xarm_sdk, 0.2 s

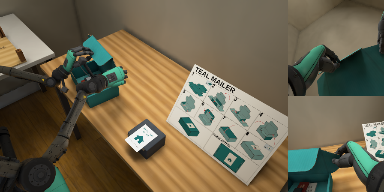R 656 -50 190, 46 62 -64, 89 -35 30, 0, tips 15 40 125, 21 53 126, 4 53 125, -12 53 122, -28 50 109. L 606 113 214, 100 -7 -6, -6 0 -100, 1, tips 16 -39 124, 21 -54 125, 5 -55 125, -12 -53 122, -28 -50 109. Base. Camera 303 -741 848, 40 56 -73, 81 -58 0
right.set_servo_cartesian([655.7, -50.5, 190.3, 155.2, -45.1, 86.4])
right.set_gripper_position(0)
right.move_thumb(15.2, 39.6, 124.7)
right.move_index(20.9, 53.1, 125.7)
right.move_middle(4.3, 53.3, 124.6)
right.move_ring(-11.9, 52.7, 121.6)
right.move_little(-27.7, 50.2, 109.4)
left.set_servo_cartesian([606.3, 112.9, 214.4, -93.6, -0.1, -94.2])
left.set_gripper_position(8)
left.move_thumb(15.7, -38.7, 124.3)
left.move_index(20.9, -54.0, 125.3)
left.move_middle(4.7, -55.4, 124.8)
left.move_ring(-12.1, -53.5, 122.0)
left.move_little(-27.5, -50.5, 109.5)
base.move(0.0, 0.0, 0.0)

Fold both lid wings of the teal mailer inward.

right.set_servo_cartesian([656.2, -51.0, 190.9, 155.2, -45.1, 86.3])
right.move_thumb(17.2, 62.6, 115.7)
right.move_index(20.2, 41.9, 121.6)
right.move_middle(4.5, 49.6, 122.6)
right.move_ring(-11.7, 48.3, 120.1)
right.move_little(-27.6, 50.2, 109.4)
left.set_servo_cartesian([608.2, 113.3, 209.6, -94.6, -0.3, -94.2])
left.set_gripper_position(18)
left.move_thumb(15.7, -37.6, 124.4)
left.move_index(20.9, -55.0, 125.4)
left.move_middle(4.7, -56.9, 124.8)
left.move_ring(-12.1, -55.0, 122.0)
left.move_little(-27.6, -52.0, 109.5)
base.move(-0.2, -0.2, 0.0)
